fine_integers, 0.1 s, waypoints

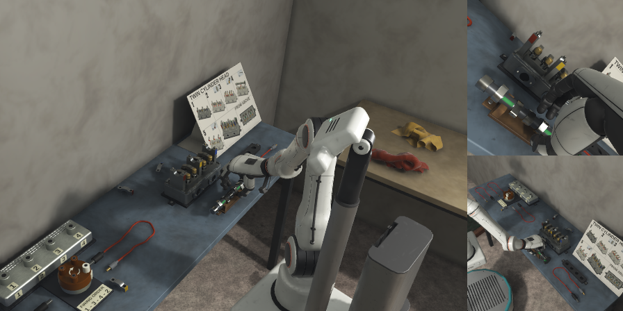R 518 -244 890, 27 -8 -96, 96 16 25, 40, tips 22 36 177, 34 97 178, 9 97 178, -14 57 94, -30 55 85. Base. Camera -359 993 2146, 47 -66 -59, -77 -64 9
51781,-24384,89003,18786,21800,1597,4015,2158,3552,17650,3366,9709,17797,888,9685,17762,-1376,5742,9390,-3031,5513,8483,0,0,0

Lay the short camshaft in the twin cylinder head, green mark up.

51844,-24289,88133,18926,21782,1641,3274,2152,3959,17648,3366,9312,17792,890,9373,17759,-1382,5748,9440,-3031,5515,8491,18,36,-4
